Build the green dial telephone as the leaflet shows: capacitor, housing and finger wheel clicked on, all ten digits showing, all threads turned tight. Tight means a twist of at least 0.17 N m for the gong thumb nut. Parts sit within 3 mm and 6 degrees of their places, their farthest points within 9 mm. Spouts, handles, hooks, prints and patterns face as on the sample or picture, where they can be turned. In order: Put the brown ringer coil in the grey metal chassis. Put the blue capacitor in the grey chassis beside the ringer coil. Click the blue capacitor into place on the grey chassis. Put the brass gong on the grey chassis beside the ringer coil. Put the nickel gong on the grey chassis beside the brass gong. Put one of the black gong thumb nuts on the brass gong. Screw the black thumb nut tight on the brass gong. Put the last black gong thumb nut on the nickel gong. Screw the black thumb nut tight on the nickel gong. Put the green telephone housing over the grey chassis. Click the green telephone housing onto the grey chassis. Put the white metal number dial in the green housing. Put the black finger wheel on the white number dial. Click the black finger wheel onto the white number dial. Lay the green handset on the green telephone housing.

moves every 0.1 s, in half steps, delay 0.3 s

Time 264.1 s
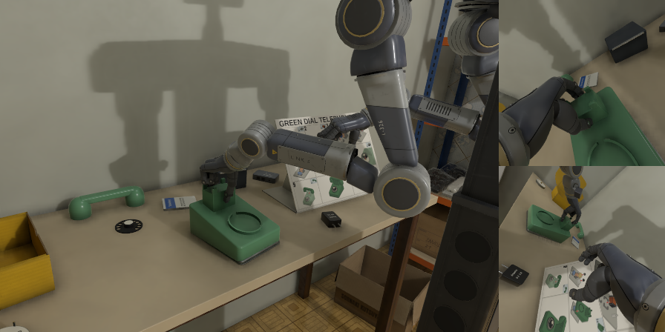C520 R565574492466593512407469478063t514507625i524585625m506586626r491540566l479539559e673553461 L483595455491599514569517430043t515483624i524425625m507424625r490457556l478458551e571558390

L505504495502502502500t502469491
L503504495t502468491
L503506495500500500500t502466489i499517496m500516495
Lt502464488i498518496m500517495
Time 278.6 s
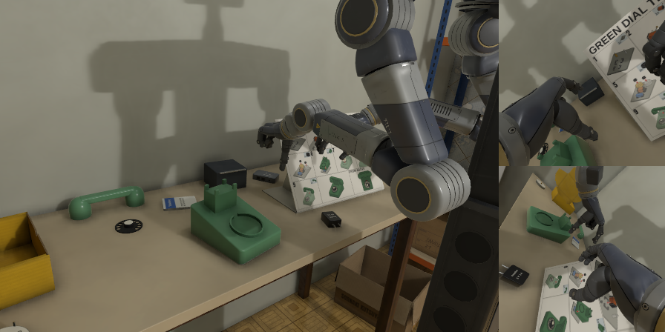C520 R564575490466593512407469478063t514507625i524585625m506586626r491540566l479539559e670553457 L519575479486593533543536417095t515508624i524398625m506399625r490460566l479461559e573553371

B473549500
B475545500
B480538500
B485528499
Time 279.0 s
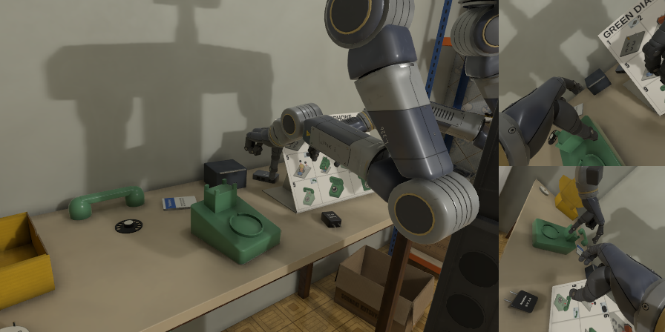C520 R553574468466593513407469478063t514507625i524585625m506586626r491540566l479539559e660553435 L508574457487593534543536417095t515508624i524398625m506399625r490460566l479461559e562553350

B492515499
hold
hold
hold
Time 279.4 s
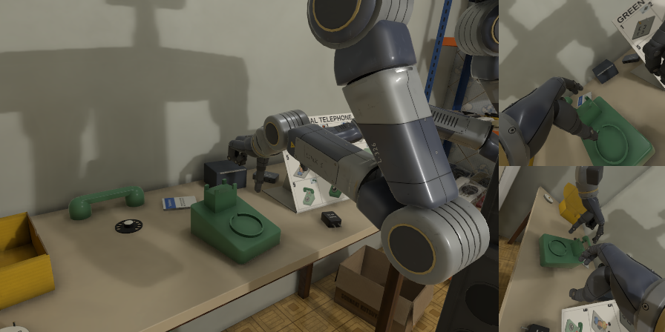C520 R546574452466593513407470478063t514507625i524585625m506586626r491540566l479539559e654553421 L501574441487593534543536417095t515508624i524398625m506399625r490460566l479461559e556553337

hold
hold
hold
hold
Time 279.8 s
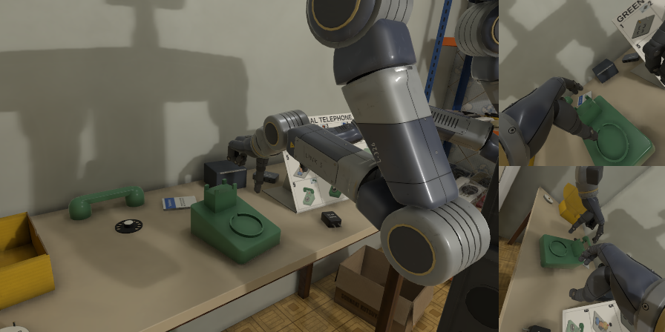C520 R547574454466593512407469478063t514507625i524585625m506586626r491540566l479539559e654553422 L502575443487593533543536417095t515508624i524398625m506399625r490460566l479461559e556553337

hold
hold
L490502488500496500500
L472508471500490500500
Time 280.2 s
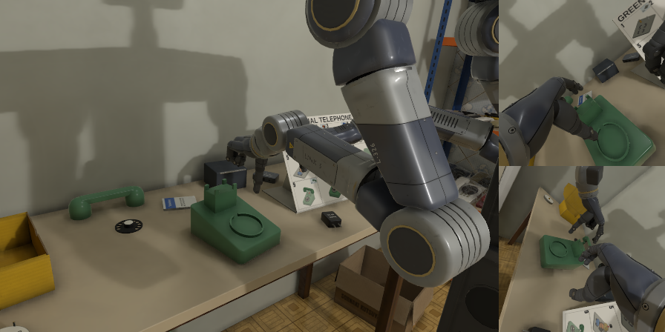C520 R546574452466593512407469478063t514507625i524585625m506586626r491540566l479539559e654553422 L501574442487593534543536417095t515508624i524398625m506399625r490460566l479461559e556553337

L455512453498482502500
L442516441498476502500
L437518434498474502500
L434520431498474502500
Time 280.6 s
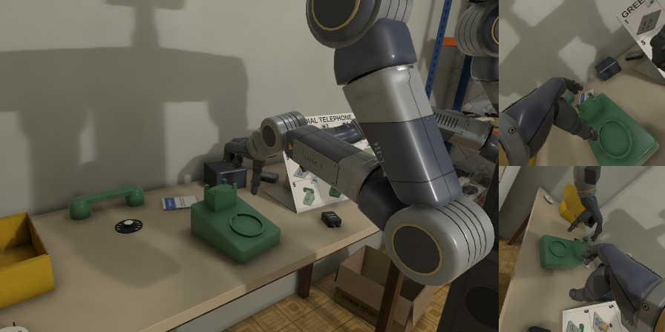C520 R546574453466593512407469478063t514507625i524585625m506586626r491540566l479539559e654553422 L498575439486593533546536419095t515508624i524398625m506399625r490460566l479461559e557552336

L432520431496472503500
L430520431496472503500
L430520431498472502500
L433520433498472502500
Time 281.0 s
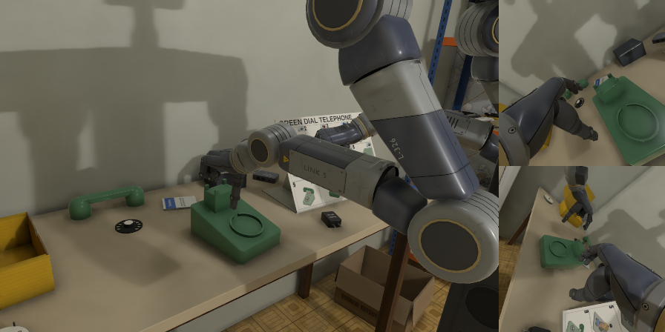C520 R546574453466593512407469478063t514507625i524585625m506586626r491540566l479539559e654553422 L482580423477593527562536430095t515508624i524398625m506399625r490460566l479461559e563549335

L433518433496472501500
L430520431496474499500
L430520431497474496500
L430518431497472494500
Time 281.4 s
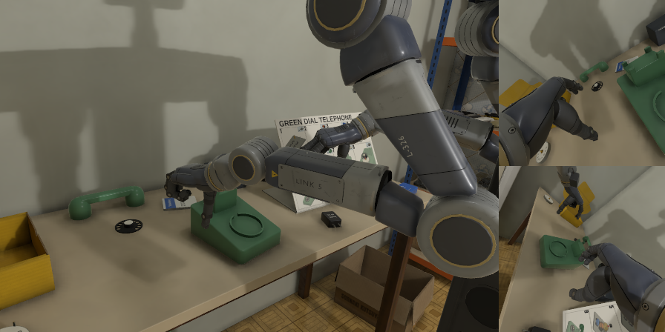C520 R546574453466593512407469478063t514507625i524585625m506586626r491540566l479539559e654553422 L466585408471594520575535444095t515508624i524398625m506399625r490460566l479461559e564550339

L430518431497472492500
L430518431499474492500
L431518433498474490500
L430518431497474486500
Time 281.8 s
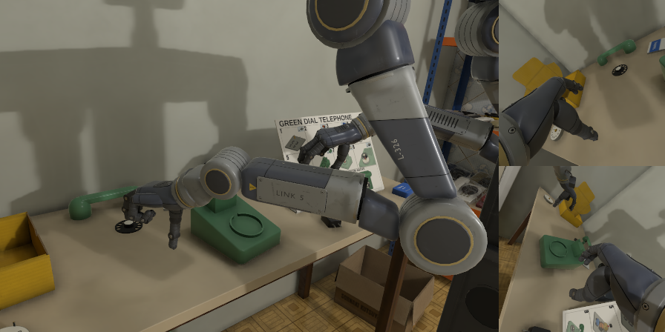C520 R546574453466593512407469478063t514507625i524585625m506586626r491540566l479539559e654553422 L451589392471595512586531460095t515508624i524398625m506399625r490460566l479461559e558555347

L428518432497474484500
L428520432497474486500
L430518431499474486500
L430518431499474484500
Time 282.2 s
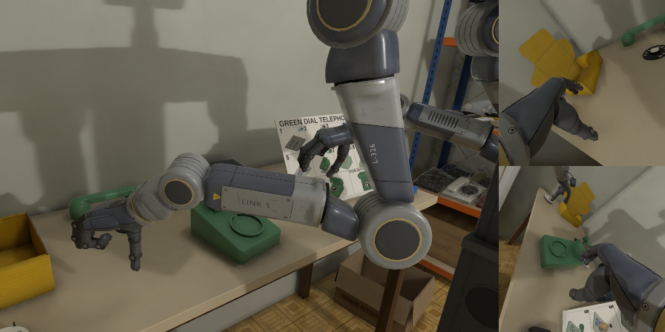C520 R546574453466593512407469478063t514507625i524585625m506586626r491540566l479539559e654553422 L435594377479598506595522478094t515508624i524398625m506399625r490460566l479461559e544561360

L428518432497474484500
L430520431497474486500
L437528443498478488500
L444538460496482491500
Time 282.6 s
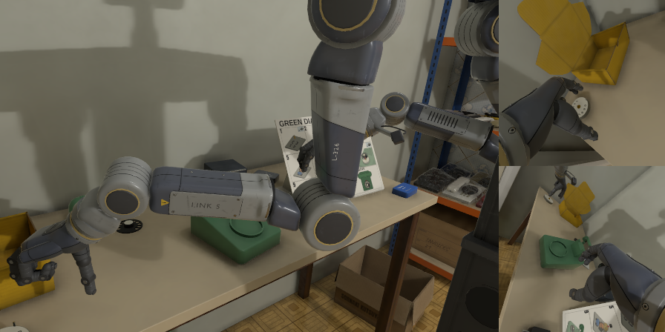C520 R546574453466593512407469478063t514507625i524585625m506586626r491540566l479539559e654553422 L421598363489599503599511495094t515508624i524398625m506399625r490460566l479461559e528562371

L464542482497488494500
L484536501
L497522507
hold
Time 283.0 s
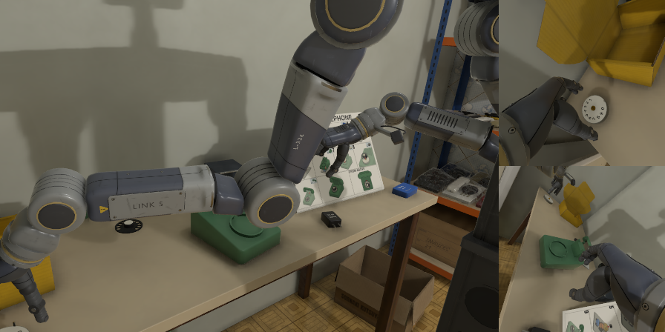C520 R546574453466593512407469478063t514507625i524585625m506586626r491540566l479539559e654553422 L406606351500600501599500513094t515508624i524398625m506399625r490460566l479461559e504556378

hold
hold
hold
hold
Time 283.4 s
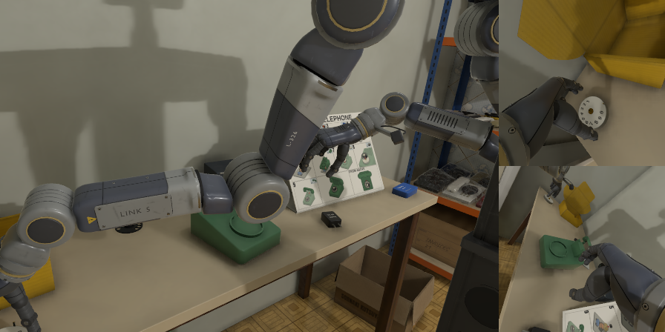C520 R546574453466593512407469478063t514507625i524585625m506586626r491540566l479539559e654553422 L405610352500600500599500514094t515508624i524398625m506399625r490460566l479461559e504556378

hold
L504496499
hold
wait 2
L504508501t500497501i500501500m500501500
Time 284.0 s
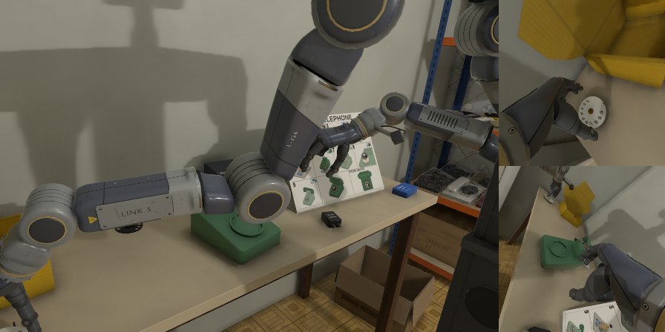C520 R546574453466593512407469478063t514507625i524585625m506586626r491540566l479539559e654553422 L405610352500600500599500514094t515508624i524398625m506399625r490460566l479461559e504556378

L509518502t500490502i499504501m500505500r500500499l500500499
L506522501t500497500i500501500m500501500r500501500l500500501
L504522499t500491501i500504501m500505500r500500499l500500499
L502520500t500503499i500501499m500499500r500500501l500500501
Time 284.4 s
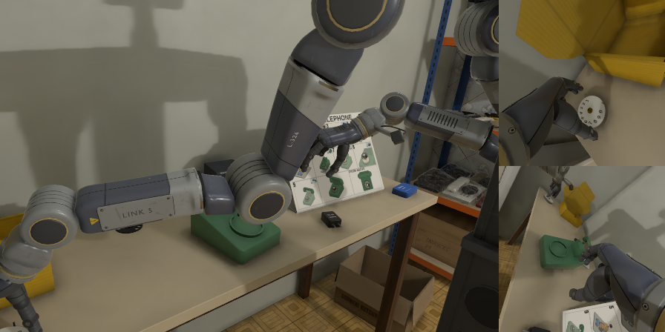C520 R546574453466593512407469478063t514507625i524585625m506586626r491540566l479539559e654553422 L405612352500600500599500514090t515505625i524400626m506400625r490460566l479461559e505557378

L502516500t500497500i500502500m500504500r500499500l500500499
L502508500t500505499i500499499m500498500r500500501l500500501
hold
hold
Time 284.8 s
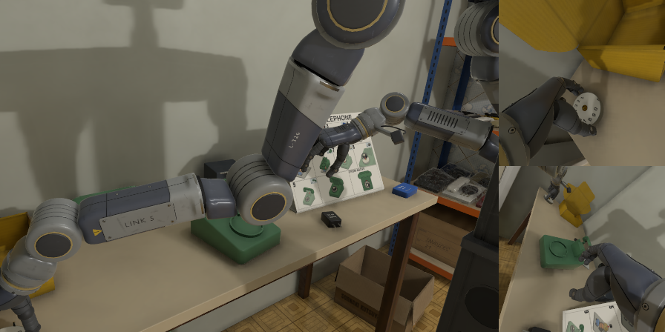C520 R546574453466593512407469478063t514507625i524585625m506586626r491540566l479539559e654553422 L405617352500600500599500514084t515501625i524403626m506403625r490460566l479461559e505557377

Lt500497500i500504500m500505500
Lt500489500i500512500m500512500
Li500512500m500512500
Lt500491500i500505500m500501500
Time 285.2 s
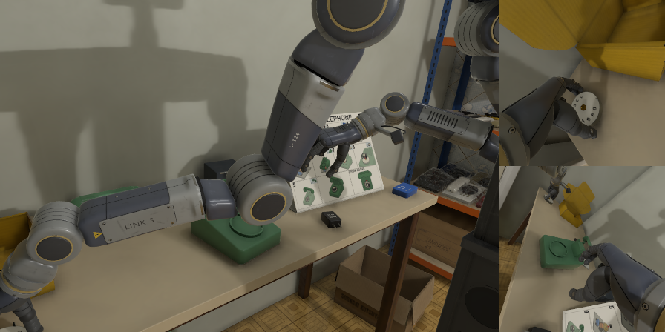C520 R546574453466593512407469478063t514507625i524585625m506586626r491540566l479539559e654553422 L406617352500600500599500514086t515504625i524403625m506402625r490460566l478461560e505557377

Lt500497500i499500500m500501500
Lt500488501i499504501m500505500r500500497l501500498
Lt501480500i499510500m500511499l501500497
Lt501478500i500511501m500511499r500500497
Lt501478499i500512500m500512499r500500497l501500497
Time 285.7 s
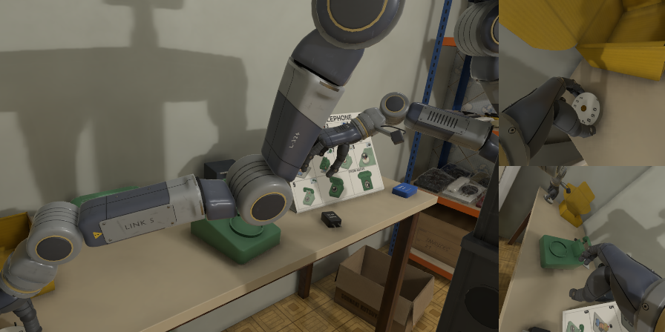C520 R546574453466593512407469478063t514507625i524585625m506586626r491540566l479539559e654553422 L406617352500600500599500514074t515498624i524409625m506409625r490460566l478461560e505557377

Lr500500497
Lt501478499r500500497l501500498
Lr500500497l500500498
hold
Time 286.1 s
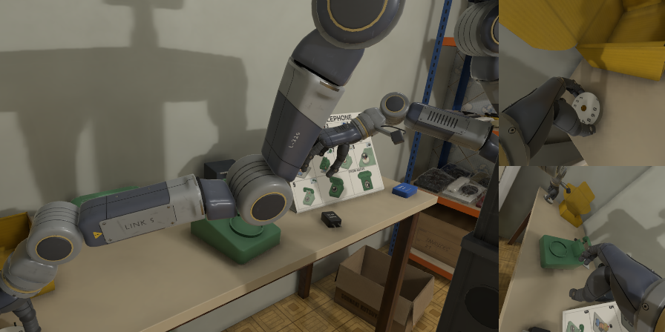C520 R546574453466593512407469478063t514507625i524585625m506586626r491540566l479539559e654553422 L406617352500600500599500514071t515497625i524411626m506410625r490460562l479461556e505557377

L502494500r500499497l500500498
L504474501
L511456506500504502500
L533458522499514506500i498511500r499499498l500499499
L552466539500524510500
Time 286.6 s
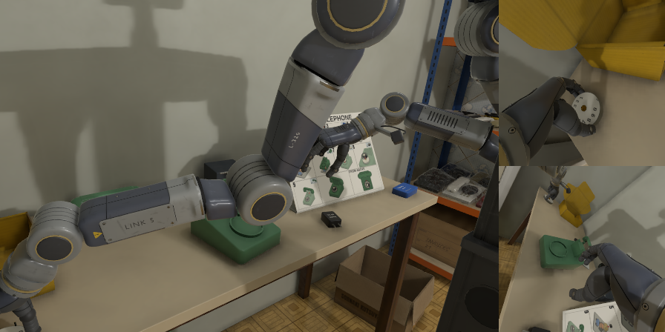C520 R546574453466593512407470478063t514507625i524585625m506586626r491540566l479539559e654553422 L406616352500600500599500514071t515497625i524411626m506410625r490460558l479461553e506557377

L566476549501530514500
L569482552499532514500i499511500r500498499l500499499
L569486552499534514500
L569488552501534514500
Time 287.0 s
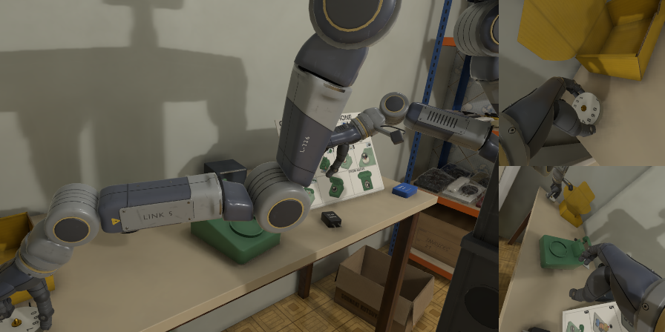C520 R546574453466593512407470478063t514507625i524585625m506586626r491540566l479539559e654553422 L413608358494600500600506501071t515497625i524411626m506410625r490459557l478460552e521561374

L569490552501532514500
L569488552501532514500
L568488550500532512500
L568488550500532512500
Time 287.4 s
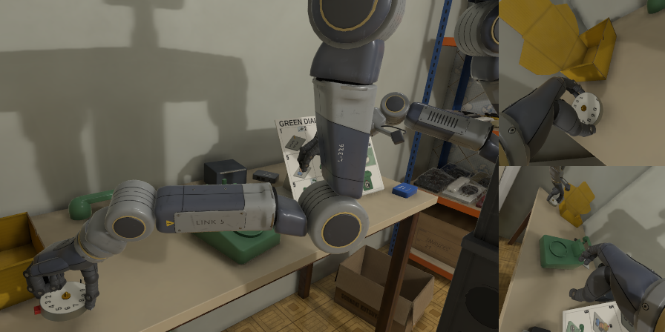C520 R546574453466593512407469478063t514507625i524585625m506586626r491540566l479539559e654553422 L428605371483598502596517476071t515497625i524411626m506410625r490457556l478459551e541562363

L568488550498532513500
L569488552498532513500
L569486554500534510500
L571486554498534509500
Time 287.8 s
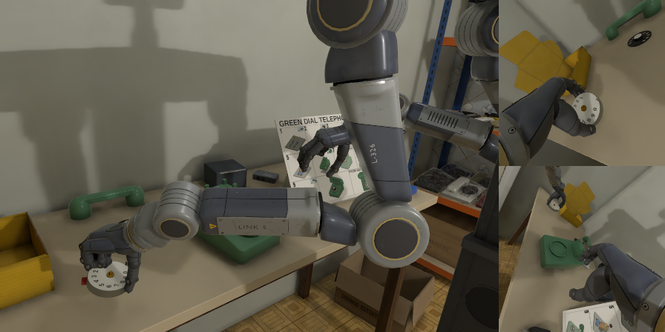C520 R546574453466593512407469478063t514507625i524585625m506586626r491540566l479539559e654553422 L443603383474596506584526453071t515497625i524411626m506410625r490457556l478459551e555557351

L571486556497534507500
L571486556497534505500
L571488556496536503500
L572488558496536501500
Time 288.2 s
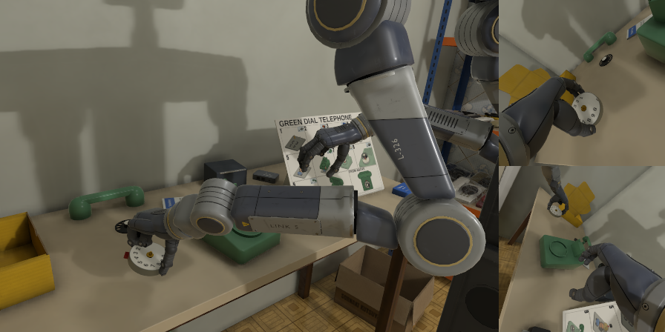C520 R546574453466593512407469478063t514507625i524585625m506586626r491540566l479539559e654553422 L456600393469594511570531435071t515497625i524411626m506410625r490457556l478459551e561553342

L572486558494534499500
L572484558494534499500e496496491
L572486558494534499500e493500495
L572486558494534499500
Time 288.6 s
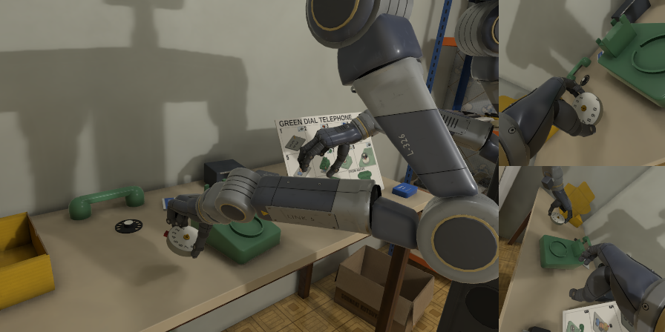C520 R546574453466593512407469478063t514507625i524585625m506586626r491540566l479539559e654553422 L474597408471594517546529416071t515497625i524411626m506410625r490457556l478459551e562548332

L572484558494534499500
L570486558494534499500
L565496555496532501500
L556506551496528501500
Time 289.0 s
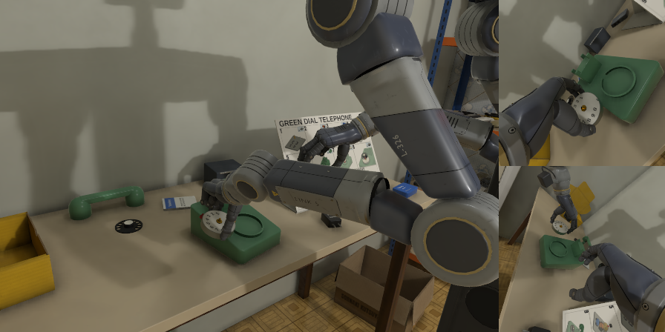C520 R546574453466593512407469478063t514507625i524585625m506586626r491540566l479539559e654553422 L488595420475595519525525407071t515497625i524411626m506410625r490457556l478459551e560548331

L532522533498518498500
L507534515
L499524504500502500500
hold
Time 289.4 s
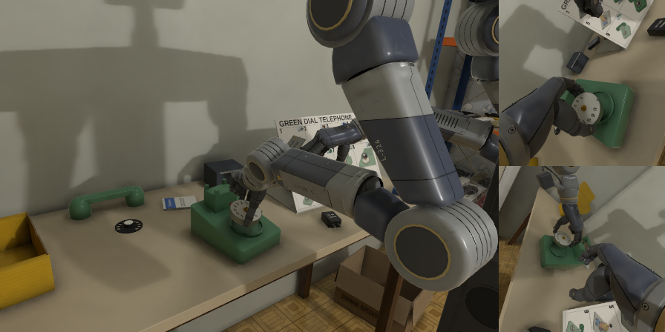C520 R546574453466593512407469478063t514507625i524585625m506586626r491540566l479539559e654553422 L504594434479596520500520402071t516497625i524411626m506410625r490457556l478459551e553552333

hold
hold
hold
L500502500
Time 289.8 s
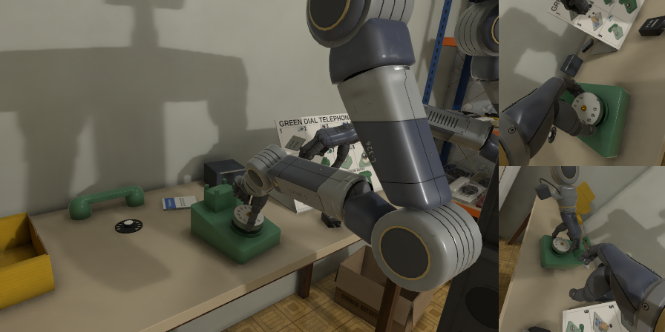C520 R546574453466593512407469478063t514507625i524585625m506586626r491540566l479539559e654553422 L504599435480596520499520402071t515497625i524411626m506410625r490457556l478459551e552553334

L498506502
L499508504500502500500
L499506504
L498508502
L500508500t500477499l500499500
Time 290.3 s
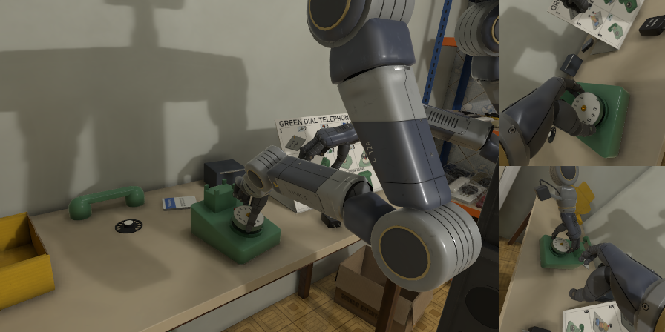C520 R546574453466593512407469478063t514507625i524585625m506586626r491540566l479539559e654553422 L503600435480596520498520402071t515497625i524411626m506410625r490457556l478459551e551553335

hold
hold
L504498497
L505500495
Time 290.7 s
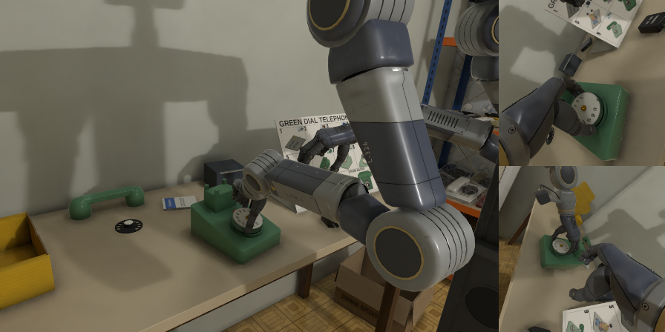C520 R546574453466593512407469478063t514507625i524585625m506586626r491540566l479539559e654553422 L503602436480596520498520402071t515497625i524411626m506410625r490457556l478458551e551553335

L505500495
L503500495498500498500
L502500498495500497500
L500502500495500495500
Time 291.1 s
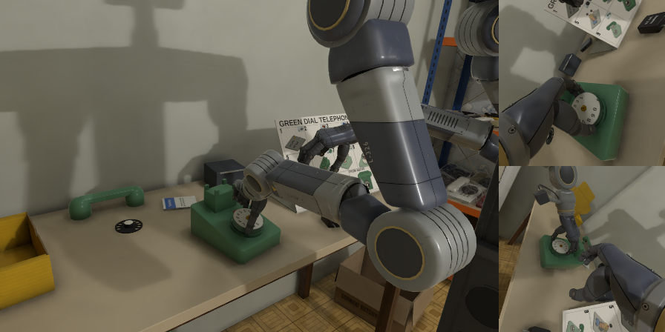C520 R546574453466593512407469478063t514507625i524585625m506586626r491540566l479539559e654553422 L504602436480596520498520402071t515497625i524411626m506410625r490457556l478458551e551553335

L498504500495500495500
L498504498495500497500
L500506498498500498500
L500508500
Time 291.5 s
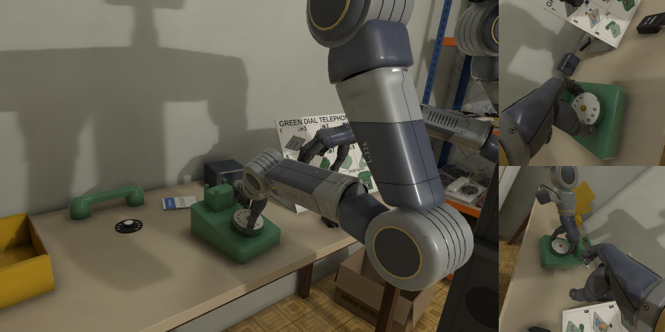C520 R546574453466593512407469478063t514507625i524585625m506586626r491540566l479539559e654553422 L504602436483597517498517401071t514496625i524411626m506410626r490457556l478458551e550554337

L500506500
hold
hold
hold
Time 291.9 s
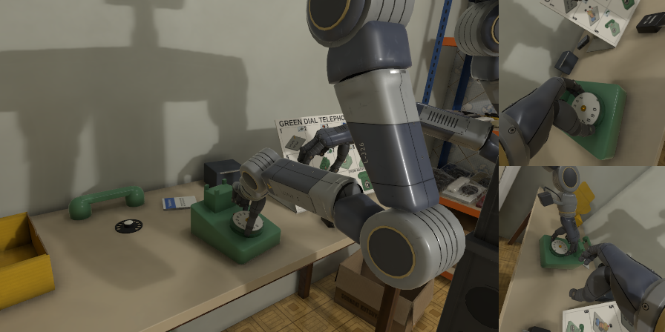C520 R546574453466593512407469478063t514507625i524585625m506586626r491540566l479539559e654553422 L503603436484597516499516401071t514497625i524411626m506410625r490457556l478458551e550555337

L500500500500500500500
hold
hold
hold
L500498500500500500500t502477499
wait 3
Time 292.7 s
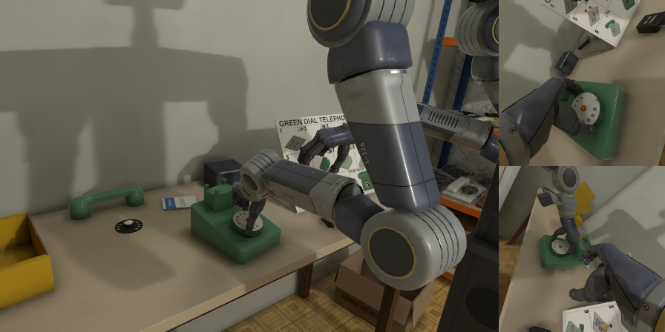C520 R546574453466593512407469478063t514507625i524585625m506586626r491540566l479539559e654553422 L503603436484597517499517401071t514497625i524411626m506411625r490457556l478458551e550555337

L502500498t501482500i499509500m500509499
Lt500493500i500503500m500503500
Lt500501500i500499500m500499500
Lt500502500i500498500m500498500
Lt500503500i500497500m500497500
Lt500504500i500496500m500496500
Lt500505500i500495500m500494500r500501502l500500502
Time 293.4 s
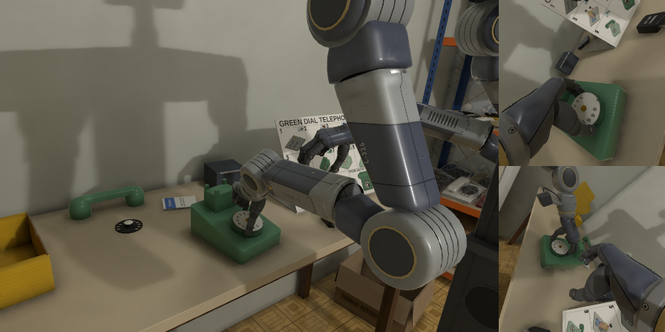C520 R546574453466593512407469478063t514507625i524585625m506586626r491540566l479539559e654553422 L503603436484597517499517401074t515498625i524409626m506409625r490457556l478458551e550554337

Lt500503500i500496500r500502506l501502505
Li500497500r500502504l501503505
Lr500503504l501502505
Lr500502503l500500503
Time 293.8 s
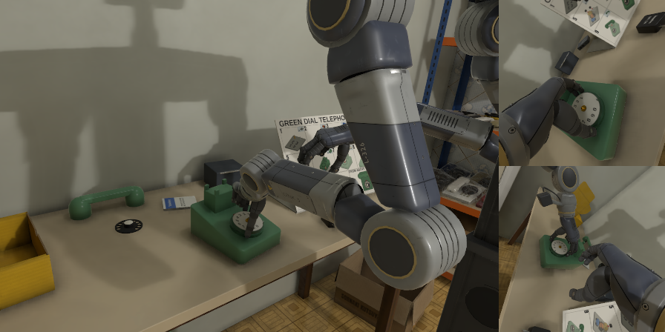C520 R546574453466593512407469478063t514507625i524585625m506586626r491540566l479539559e654553422 L503604436484597517499517401082t515502625i524405626m506405625r490457556l478458551e550554337

L502492498t500501500r500501503l500500502
L501482496498500498500r500500502l500500502
L505470493r500500502
L507460493r500500502
